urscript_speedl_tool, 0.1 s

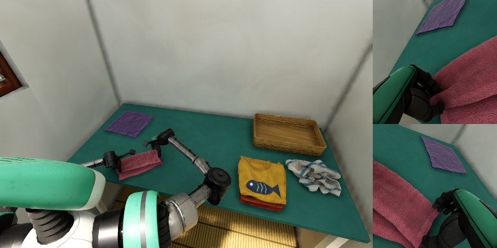R -202 796 745, -9 100 -4, -50 -1 86, 59, tips 15 9 124, 21 84 125, 4 84 125, -12 85 121, -28 87 109. L -403 826 658, -1 100 3, 48 3 -88, 21, tips 15 -28 124, 21 -63 125, 4 -65 125, -12 -62 122, -28 -65 110. Base. Camera 1651, -2 62 78, 100 4 0

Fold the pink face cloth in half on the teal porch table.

speedl(in_tool([0.000, 0.000, 0.000, 0.00, 0.00, 0.00]), a=5) # right
rq_move(98) # right
set_thumb([0.000, 0.000, 0.000]) # right
set_index([0.000, 0.000, 0.000]) # right
set_middle([0.000, 0.000, 0.000]) # right
set_ring([0.000, 0.000, 0.000]) # right
set_little([0.000, 0.000, 0.000]) # right
speedl(in_tool([-0.002, -0.018, 0.003, 0.00, 0.00, 0.00]), a=5) # left
rq_move(216) # left
set_thumb([0.000, -0.020, -0.007]) # left
set_index([0.000, 0.013, 0.000]) # left
set_middle([0.000, 0.011, 0.000]) # left
set_ring([0.000, 0.014, 0.000]) # left
set_little([0.000, 0.018, 0.000]) # left
set_base([0.000, 0.000, 0.00])
